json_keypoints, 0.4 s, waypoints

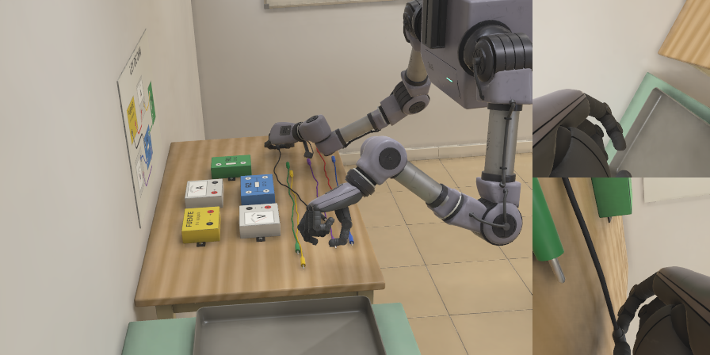R 402 -637 18, 2 -75 -66, 96 -16 22, 0, tips 15 36 108, 22 56 109, 5 43 69, -11 40 61, -27 37 56. L 461 360 207, 21 38 -90, -96 24 -12, 10, tips 16 -29 108, 22 -64 110, 5 -44 74, -11 -40 66, -27 -38 60. Base. Camera 704 1511 918, -11 -90 -42, -99 14 -6
{"right": {"points": [398.6, -546.4, 96.8, 391.9, -635.4, 15.9, 411.2, -638.6, 20.3], "thumb": [14.7, 35.6, 107.7], "index": [21.7, 56.3, 109.1], "middle": [5.0, 43.4, 69.3], "ring": [-11.4, 40.0, 61.1], "little": [-27.1, 37.4, 56.0]}, "left": {"points": [436.1, 314.4, 315.1, 446.2, 364.1, 205.3, 475.4, 356.8, 208.8], "thumb": [15.6, -28.7, 108.5], "index": [22.4, -64.1, 109.7], "middle": [5.0, -43.9, 74.2], "ring": [-11.3, -39.9, 66.1], "little": [-27.0, -37.7, 59.9]}, "base": [0.0, 0.0, 0.000]}

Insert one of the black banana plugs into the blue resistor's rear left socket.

{"right": {"points": [438.7, -508.9, 165.1, 431.3, -565.1, 58.9, 450.9, -568.4, 61.2], "thumb": [17.7, 50.7, 100.8], "index": [20.7, 41.3, 100.4], "middle": [5.0, 43.5, 64.4], "ring": [-11.4, 41.0, 58.1], "little": [-27.1, 38.4, 52.7]}, "left": {"points": [436.5, 313.9, 315.2, 446.7, 363.6, 205.3, 475.9, 356.2, 208.9], "thumb": [15.5, -28.4, 107.7], "index": [22.5, -63.5, 109.7], "middle": [5.0, -43.7, 73.8], "ring": [-11.3, -39.9, 66.0], "little": [-26.7, -37.7, 59.7]}}
